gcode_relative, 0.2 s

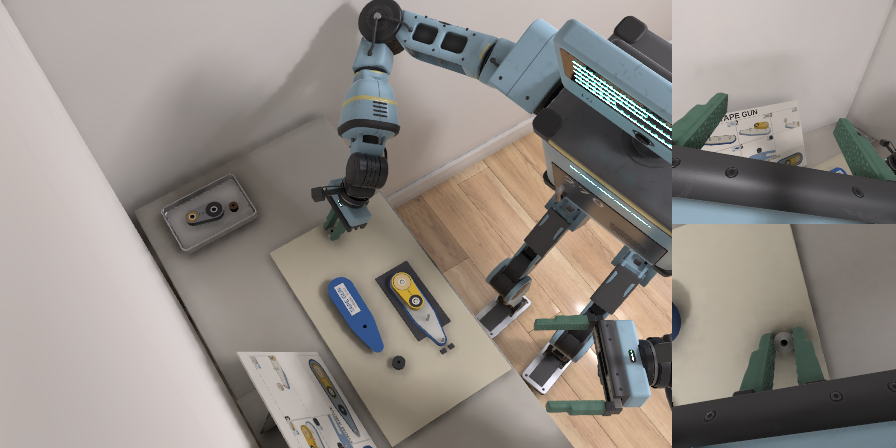R 440 -418 27, 39 -11 -91, -25 -97 1, 20. L 515 118 480, 72 -69 -7, -69 -71 -11, 110. Base. Camera 911 126 1444, -31 -34 -89, -73 69 -2

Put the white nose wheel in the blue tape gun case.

T1 G91 G1 X0.2 Y-0.1 Z1.7 A0.0 B0.0 C0.0 S0.0
